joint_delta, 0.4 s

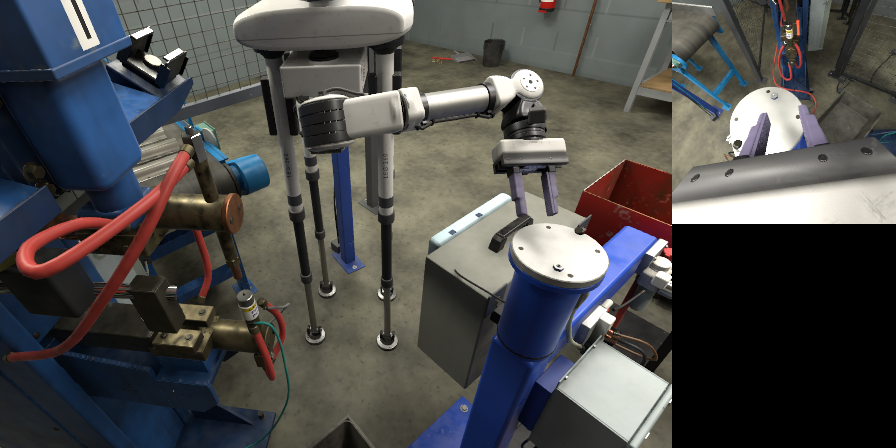R joints -6 117 -84 107 -113 103 100, 607 430 1127, 79 9 -61, 15 -99 5, 41. Torso joints 614. Camera 1179 194 1542, -77 -15 -62, -14 99 -7

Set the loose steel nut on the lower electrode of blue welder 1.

R441492434438454527569500
